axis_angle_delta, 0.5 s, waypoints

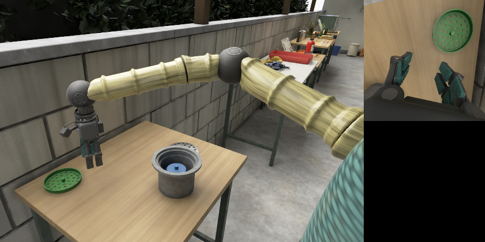R 863 62 117, -2 0 -100, 96 -28 -2, 66. Camera 162 380 622, 60 -67 -44, -73 -68 4

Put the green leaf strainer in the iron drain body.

position: 8.8 8.0 -6.1; rotation: 0.00 -0.07 1.00 11.6
